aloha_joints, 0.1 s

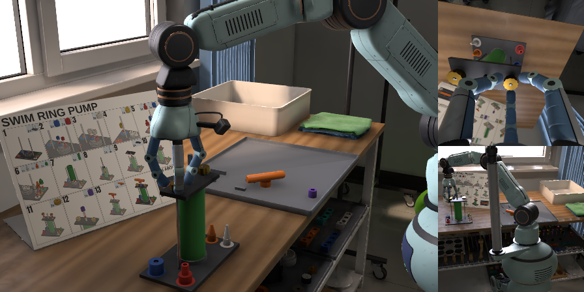R joints -37 31 67 -7 73 -19, 469 346 197, 0 0 -100, 54 84 0, 32, tips 0 -24 146, 21 12 146, -21 12 146. Torso joints 144. Base. Camera 119 1156 565, 30 -90 -32, -95 -31 0
[-0.649, 0.536, 1.164, -0.123, 1.280, -0.330, 0.23, 0.000, -0.024, 0.146, 0.021, 0.012, 0.146, -0.021, 0.012, 0.146, 0.144, 0.000, 0.000, 0.000]

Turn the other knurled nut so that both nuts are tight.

[-0.649, 0.535, 1.164, -0.123, 1.280, -0.328, 0.20, 0.000, -0.020, 0.146, 0.017, 0.010, 0.146, -0.018, 0.010, 0.146, 0.144, 0.000, 0.000, 0.000]
